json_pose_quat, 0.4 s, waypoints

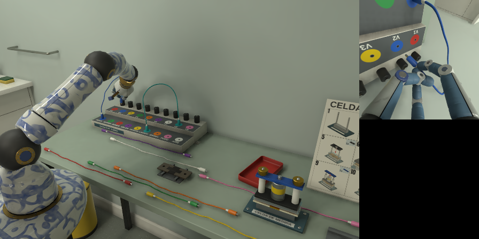R 727 277 139, 38 67 -64, 32 55 77, 9, tips 0 22 120, 8 -1 142, -6 -4 140. Base. Camera -261 -752 626, 75 52 -41, 55 -83 -5
{"arm": {"position": [0.727, 0.277, 0.139], "rotation": [0.109, 0.235, 0.874, 0.412], "gripper": 0.009, "thumb": [0.000, 0.022, 0.120], "index": [0.008, -0.001, 0.142], "middle": [-0.006, -0.004, 0.140]}, "base": [0.000, 0.000, 0.000]}

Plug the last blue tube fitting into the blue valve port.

{"arm": {"position": [0.727, 0.278, 0.136], "rotation": [0.109, 0.235, 0.872, 0.416], "gripper": 0.010, "index": [-0.007, -0.003, 0.134], "middle": [0.010, -0.004, 0.130]}}
